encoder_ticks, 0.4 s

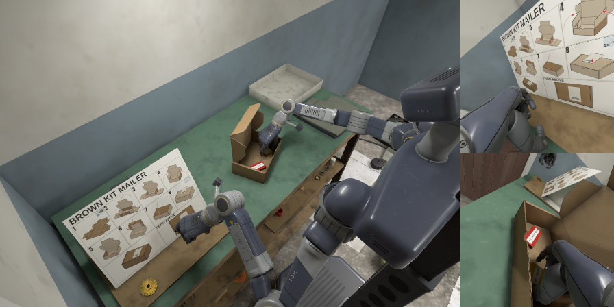R joints 17 64 -68 46 91 -71 -70, 586 -49 856, 0 0 -100, 4 100 0, 33, tips 14 14 124, 15 80 126, 7 44 69, -10 41 61, -22 40 55. L joints 94 54 -79 114 23 -93 60, 396 478 956, 4 4 -100, -53 -85 -5, 20, tips 16 -22 106, 17 -71 107, 6 -43 74, -10 -40 66, -22 -39 60. Torso joints 594. Base. Camera -35 639 1840, 54 -40 -74, -61 -79 -1
2242,2772,1274,2570,3083,1244,1251,33,14,14,124,15,80,126,7,44,69,-10,41,61,-22,40,55,3113,2661,1149,3345,2304,986,2734,20,16,-22,106,17,-71,107,6,-43,74,-10,-40,66,-22,-39,60,594,0,0,2048

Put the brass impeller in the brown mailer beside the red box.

2273,2835,1288,2650,3095,1182,1333,33,15,14,124,15,80,126,6,44,73,-10,41,65,-22,40,58,3106,2700,1221,3164,2326,1004,2738,21,16,-22,106,17,-72,107,6,-43,74,-10,-40,66,-21,-39,60,595,0,0,2048
